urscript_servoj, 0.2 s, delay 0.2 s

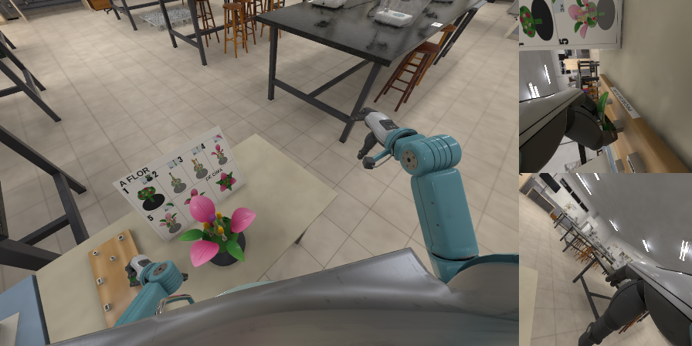R joints -7 27 20 131 20 -62 13, 442 -400 1146, 47 -9 -88, 87 -15 48, 96, tips 15 -12 123, 21 106 124, 4 106 125. L joints -6 16 -29 76 129 78 -124, 285 382 807, -25 70 -67, -92 -38 -6, 3, tips 16 -34 124, 16 -60 125, 6 -44 71. Torso joints 489. Base. Head -13 53. Camera 94 -16 1537, 58 -14 -80, -23 -97 0
servoj([-0.1176, 0.4670, 0.3414, 2.2828, 0.3458, -1.0865, 0.2320]) # right
rq_move(0) # right
set_thumb([0.015, -0.012, 0.123]) # right
set_index([0.021, 0.106, 0.124]) # right
set_middle([0.004, 0.106, 0.125]) # right
servoj([-0.0972, 0.2778, -0.5001, 1.3282, 2.2503, 1.3575, -2.1619]) # left
rq_move(247) # left
set_thumb([0.016, -0.034, 0.124]) # left
set_index([0.016, -0.060, 0.125]) # left
set_middle([0.006, -0.044, 0.071]) # left
set_torso([0.489])
set_base([0.000, 0.000, 0.0000])
set_head([-0.2283, 0.9318])

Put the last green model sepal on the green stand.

servoj([-0.1174, 0.4670, 0.3413, 2.2836, 0.3455, -1.0874, 0.2323]) # right
servoj([-0.1442, 0.3169, -0.4825, 1.5160, 2.2819, 1.4358, -2.2698]) # left
rq_move(255) # left
set_thumb([0.017, -0.046, 0.120]) # left
set_index([0.018, -0.049, 0.121]) # left
set_middle([0.007, -0.044, 0.066]) # left
set_base([0.000, 0.000, -0.0001])
